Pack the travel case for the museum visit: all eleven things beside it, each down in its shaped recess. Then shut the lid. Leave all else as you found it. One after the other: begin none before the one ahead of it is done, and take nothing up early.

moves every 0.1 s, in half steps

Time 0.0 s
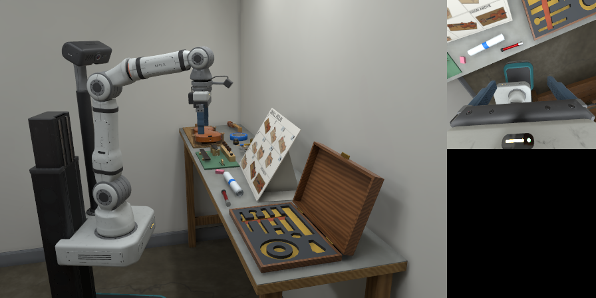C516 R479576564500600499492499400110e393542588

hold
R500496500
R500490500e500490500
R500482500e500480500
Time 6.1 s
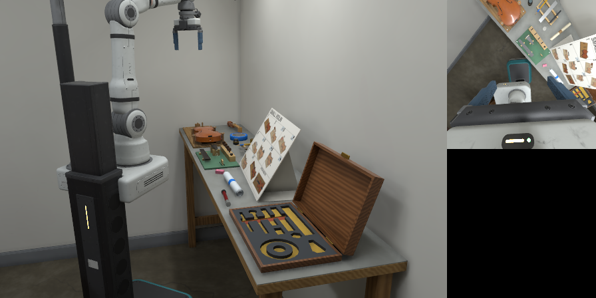C516 R457515694501600499592499461110e406480618

B511511555
R500500502500502500500 B510514544
B506512543
R506498491 B505512543
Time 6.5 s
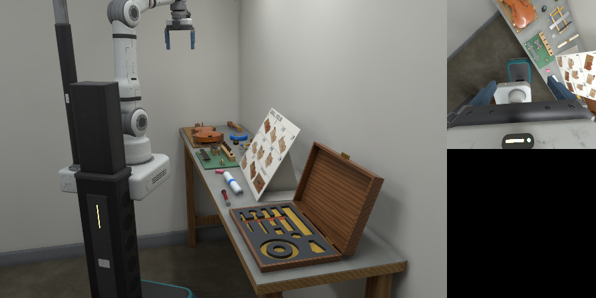C516 R448514703501600500596499472110e407480623

B504515535
B502515527
B500514521
B500515514
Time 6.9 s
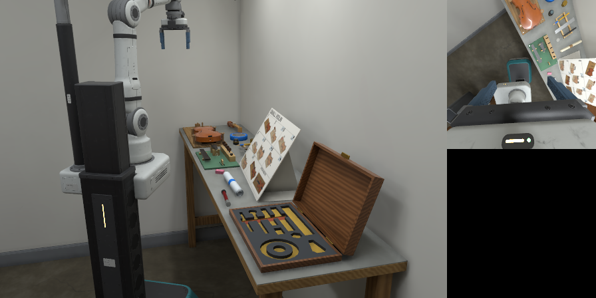C516 R442514707501600500598499479110e406480625

R502498498 B502516509
R499502506 B507516515
B517516525
R500500502 B527516533
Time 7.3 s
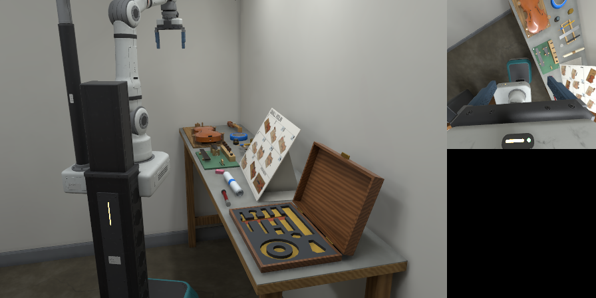C516 R434514716501600501599499487110e405480630

B534515541
B539513549
B543514560
R495500503 B544515566
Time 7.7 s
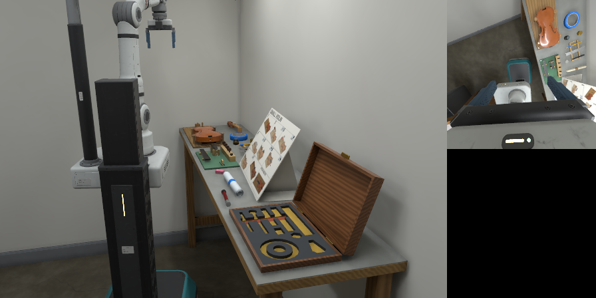C516 R419514739501600500600499501110e403480649

B540514568
B537515563
B533518547
B523517534
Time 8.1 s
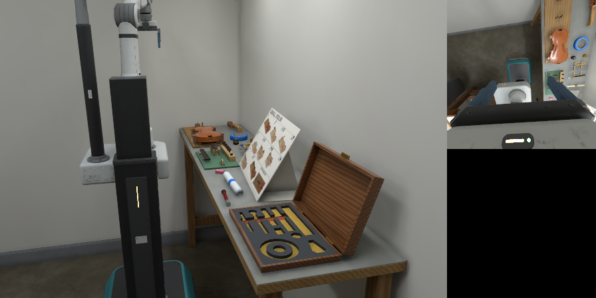C516 R398515758501600500598499520110e399480666

B512517518
R510496490
hold
hold
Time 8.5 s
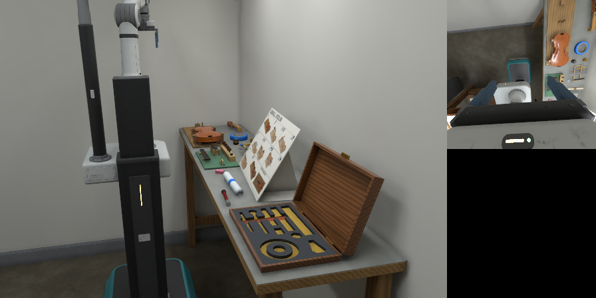C516 R398514759501600500598499521110e399480670

hold
hold
hold
hold
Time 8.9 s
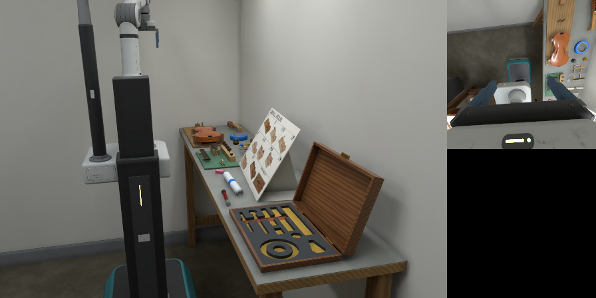C516 R398514759501600500598499521110e399480670

hold
hold
hold
R522516501500508500460 B500500500
R547536501500518500460
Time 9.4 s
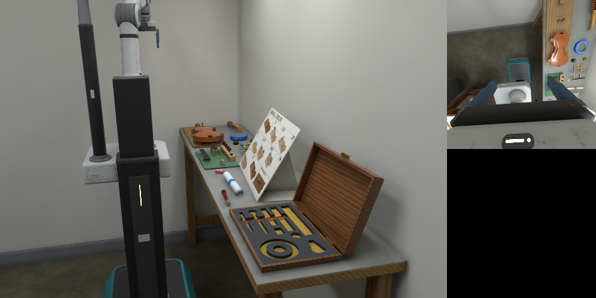C516 R400516759501600500598499519110e399480669

R567552502500526500460
R579562502500530500460
R584568501500532500460
R585568503500534500460
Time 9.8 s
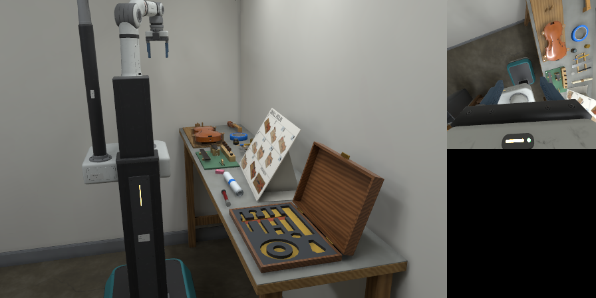C516 R416529759500600500600500497074e400480669

R585566503500534498464
R585568503500534498500
R586568501500532498500
R587568502500532498500
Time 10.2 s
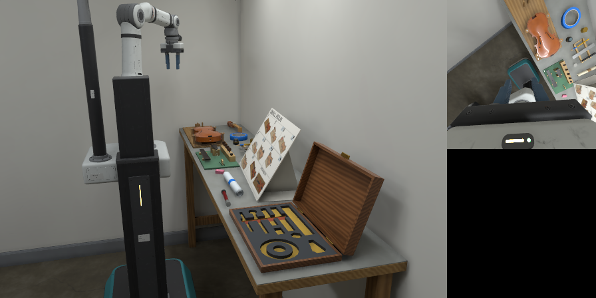C516 R432542760500600500597500475043e402480673

R587568504500534500500
R585568503500534500500
R585568503498532498500
R585568503498532498500
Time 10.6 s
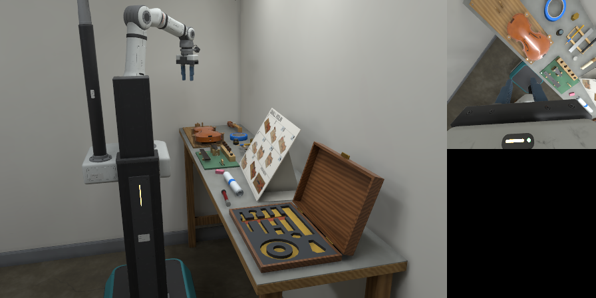C516 R453558760500600500586500450038e408482681

R585568503500532498500
R587568504500532498500
R585568503500532500500
R585570503500532500500
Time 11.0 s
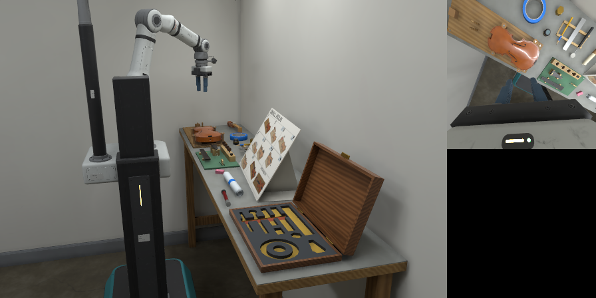C516 R471573760500600500572500430038e418485691

R585568503500532498500
R585568503500534498500
R585568503500534498500
R587568504500534498500
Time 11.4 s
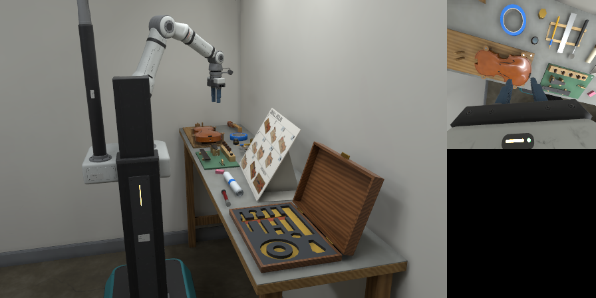C516 R490588761500600500552500415038e432492700

R585568503500534498500
R585568503500532500500
R585568505500532500500
R585568503500534498500
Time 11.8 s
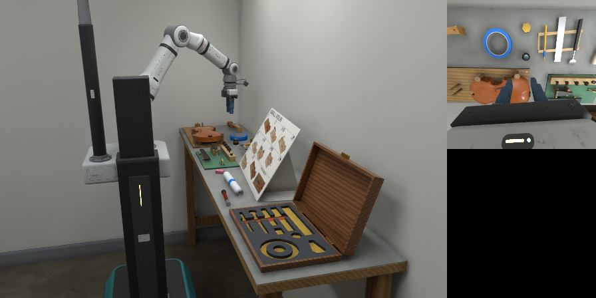C516 R506601761499600500533500405038e447502707

R585568503500534498500
R583568503500534498500
R579572504500530498500
R567572503500526498500
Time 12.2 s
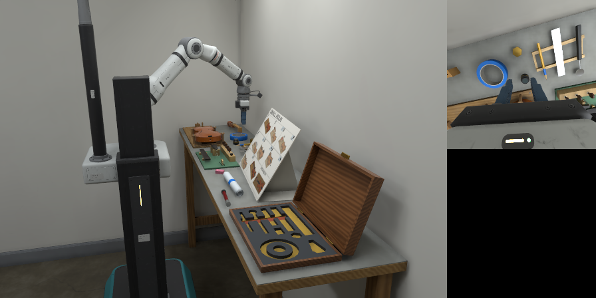C516 R526618761500600500505500400038e461517712

R540560502500516500500
R516544501
R504524501
R500508500500500498500
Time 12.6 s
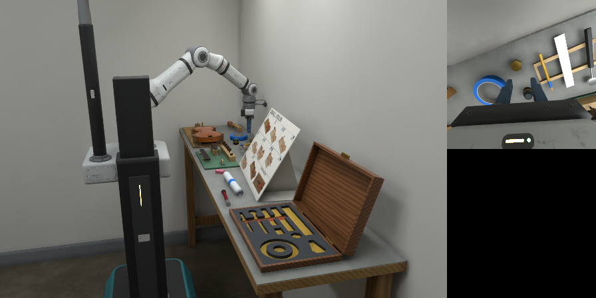C516 R532628762499600500498500400038e467525714

hold
hold
hold
hold
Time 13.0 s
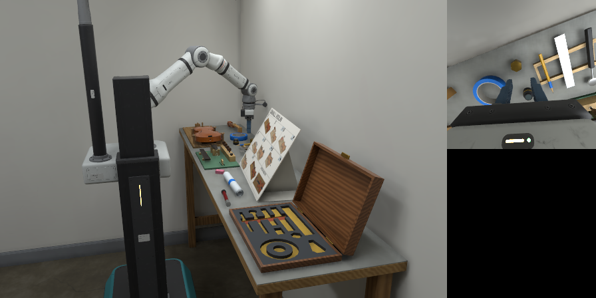C516 R532628762500600500498500400038e466524714

R511494508500504490500
R520490514500506482500
R520496514500506482500
R516506511499504485500
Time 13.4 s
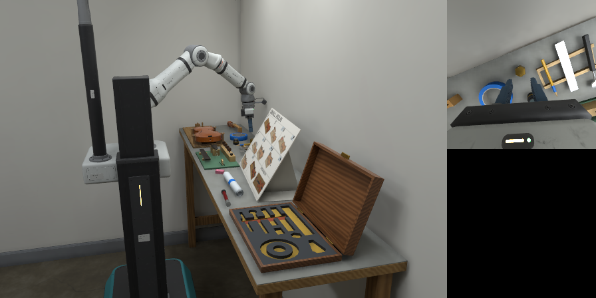C516 R536627764511599500494500400038e465523715

R509506506500502492500
R504502503
hold
hold
hold
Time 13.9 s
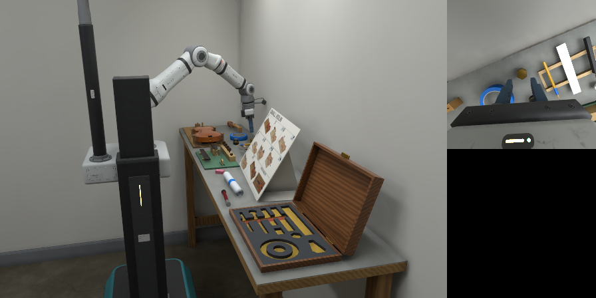C516 R537628765514599499493500400038e465524716

R503520496
R507542495
R509554498
R508550500
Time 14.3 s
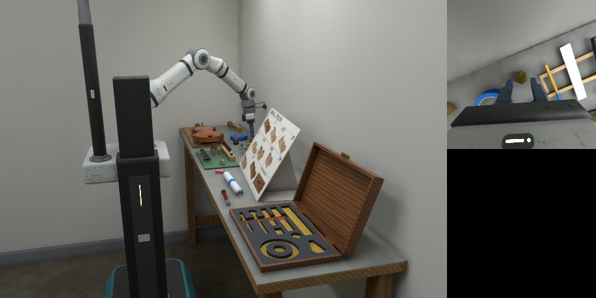C516 R538635764513599499493500400038e467528717

R506538499
R504526501
R500514500
hold
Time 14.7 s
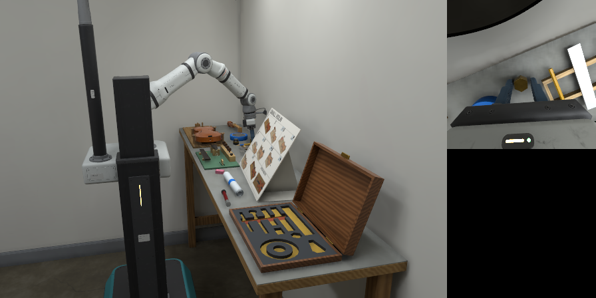C516 R539642764513599499493500400038e469532718

hold
R502498500500500498462
hold
R500500500500500500500
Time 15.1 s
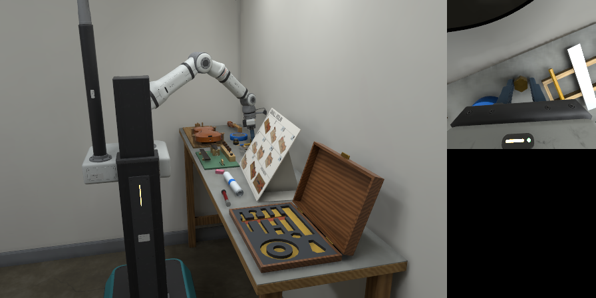C516 R539642764514599499494500400030e469532718

hold
hold
hold
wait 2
R500472500
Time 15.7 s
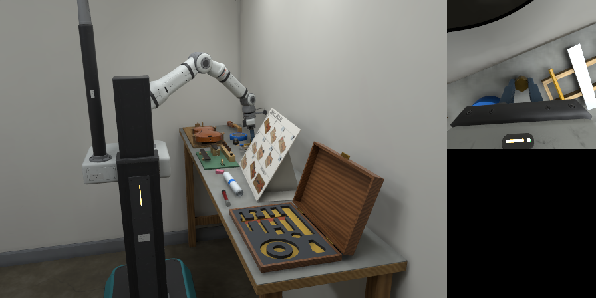C516 R539641764514599499493500400027e469532718

R498440498
R496412491
R492404478
R484420448
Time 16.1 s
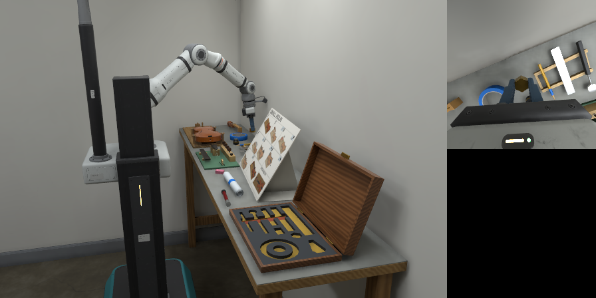C516 R537623761514599500494501400027e465522714

R474448419500504500500
R467474401
R464490397498504502500
R464498395498504502500
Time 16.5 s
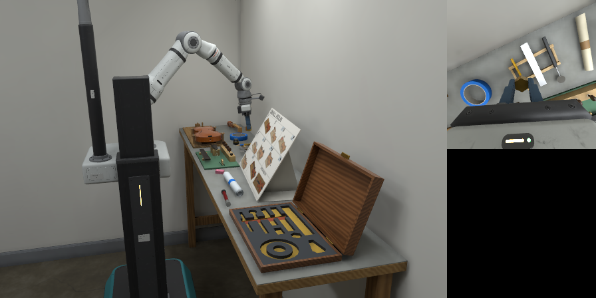C516 R530618739514599499491500400027e458508702

R466498395500504500500
R464498395500504500500
R464498395
R464500397498504502500
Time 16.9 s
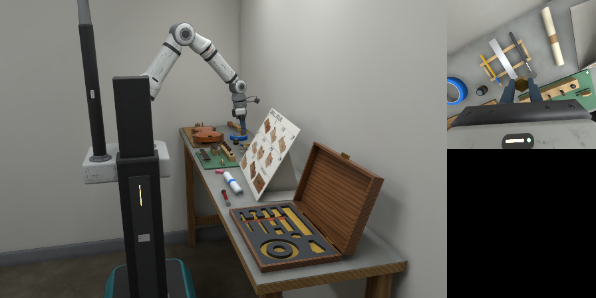C516 R522618717514599499488501401027e452499691

R464498397
R464498395500504500500
R466498395500506500500
R471500394
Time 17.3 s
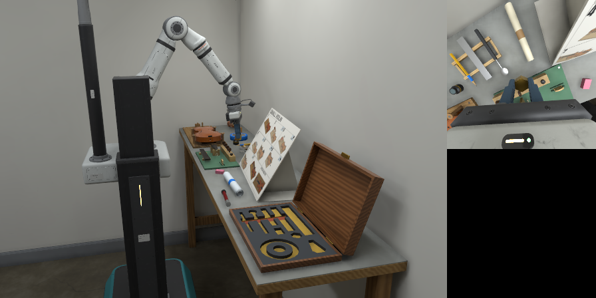C516 R514618694514599499485501401027e446493679

R475500395498504500500
R479498392498504500500
R484498390500504500500
R492498390500504500500
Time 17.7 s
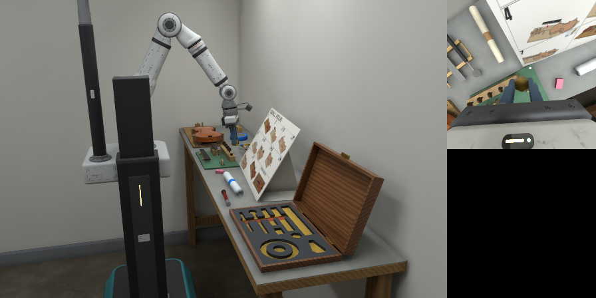C516 R510619670514599499482501402027e442490669

R498498391498504502500
R502500390498504502500
R506500391498504500500
R512500390
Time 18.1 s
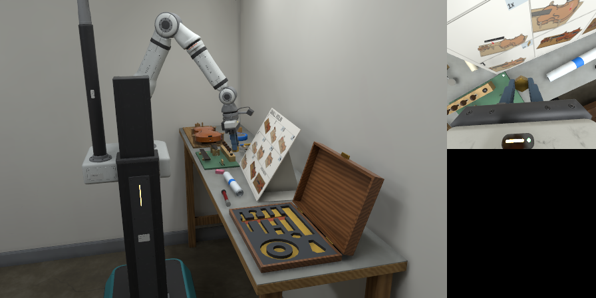C516 R510619646514599498480500402027e442490659

R514498391500504500500
R515500389500504500500
R517500389498504500500
R514500391498504500500
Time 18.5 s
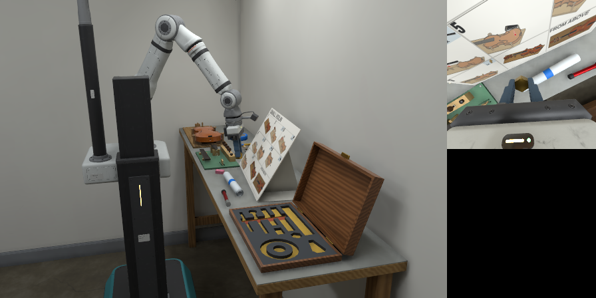C516 R513619622514599497477501403027e445493649

R514498391498504500500
R514498393500504500500
R515500397500504500500
R510500420
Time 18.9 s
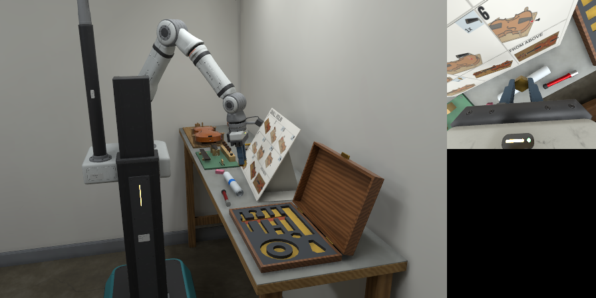C516 R515619599513599497474501403027e448498637

R507500448498502500500
R503498476
R502498492
hold
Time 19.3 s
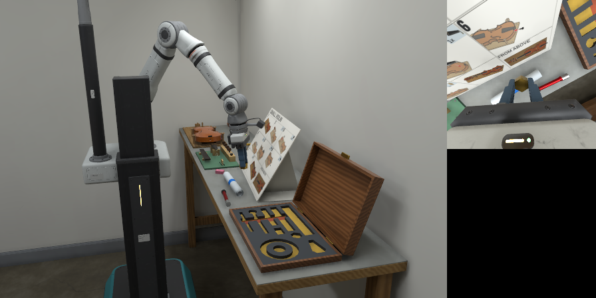C516 R516619594513599496474500403027e449499634

hold
hold
B497500500
B492500500
B486500499
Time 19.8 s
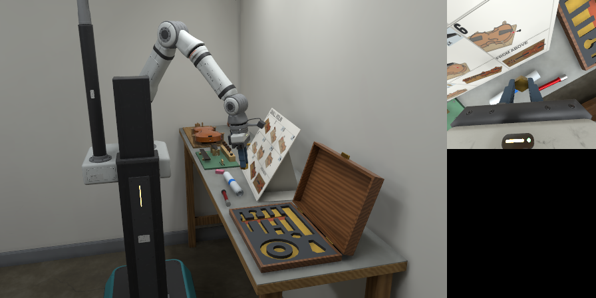C516 R516618592513599496474500403027e449499632

B480500499
B475500498
B470500498
B465500497
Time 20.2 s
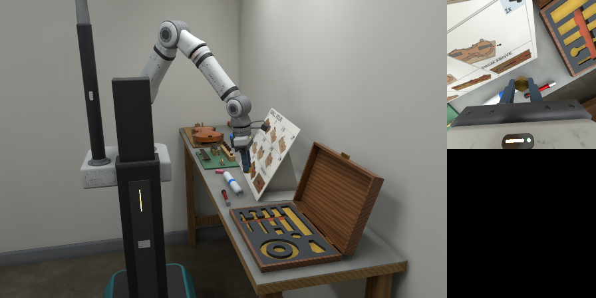C516 R518618581513599496474500403027e452499622

B461500496
B458500495
B456501495
B455501495
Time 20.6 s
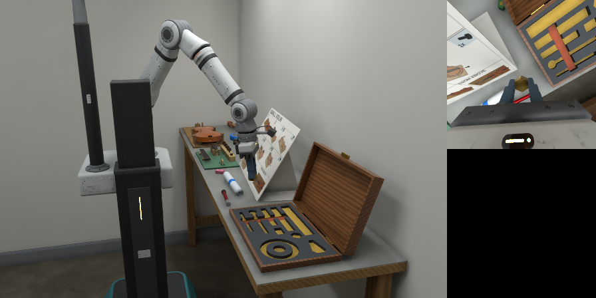C516 R522619561513599496473500404027e455499604

B455501497
B455502498
B456502499
B458502501
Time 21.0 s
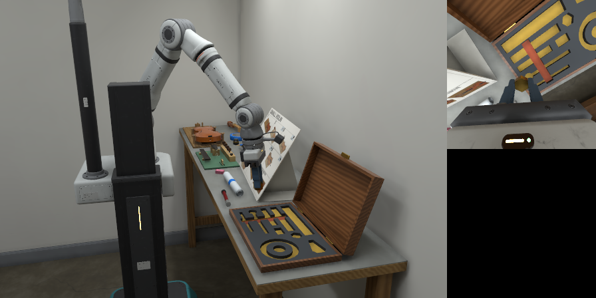C516 R525619543513599496472500404027e459499584

B460502503
B464502504
B468502504
B473502505
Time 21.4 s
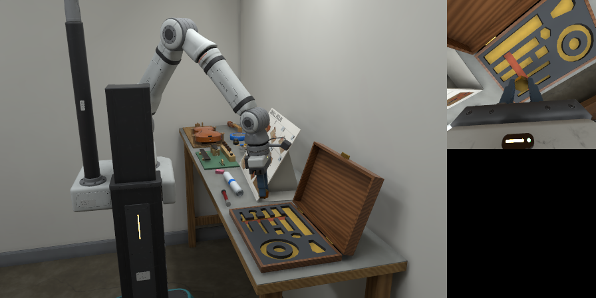C516 R527619525513599496471500404027e462499568

B478502506
B484502506
B490502506
hold
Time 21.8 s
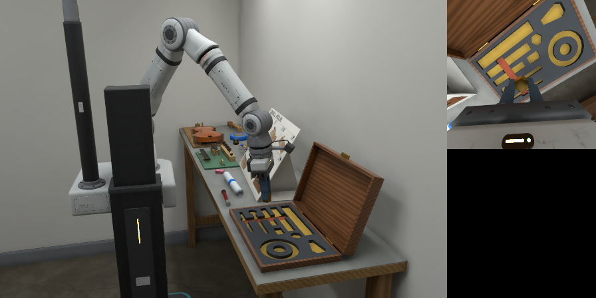C516 R529619519513599496471500404027e463499561

hold
hold
hold
hold
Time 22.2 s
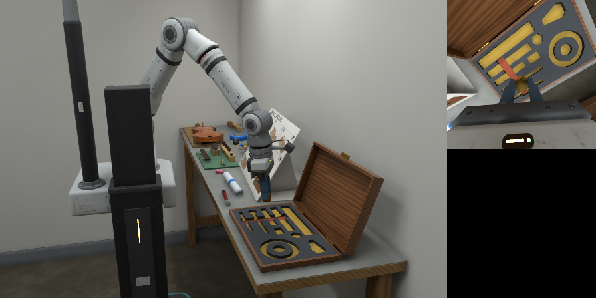C516 R529619520513599496471500404027e463499561

R516498483 B500500500
R535498466
R554502448
R564502436
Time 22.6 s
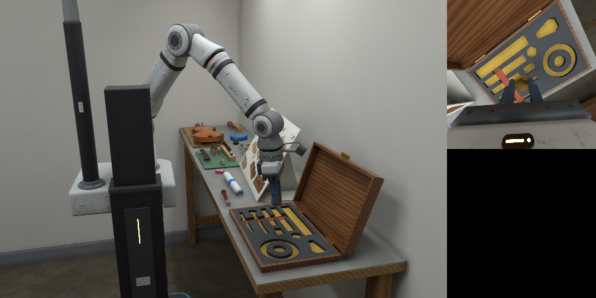C516 R537619511513599496471500404027e468504557

R567504432
R562514435
R542540456
R521562478
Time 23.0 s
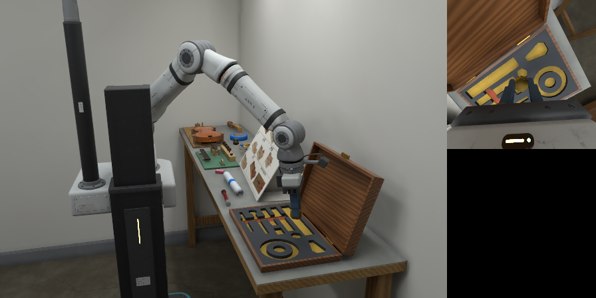C516 R548625499513599496471500404027e477516549

R507558493
R502540500
R500520502
hold
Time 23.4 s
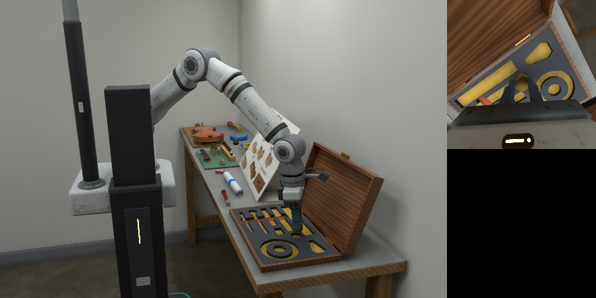C516 R549632499513599496471500404027e480521546

hold
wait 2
R498508502
R497518504
R498518502
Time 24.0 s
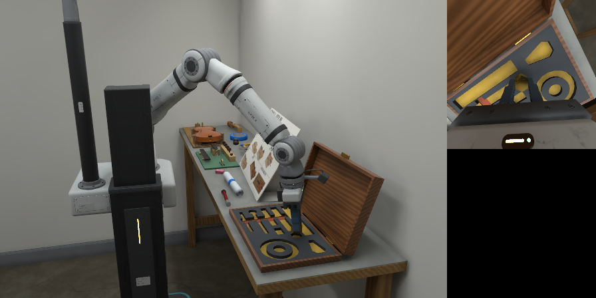C516 R549634499513599496471500404027e480522546

R498514502
R498512500
R500514500
R500512500
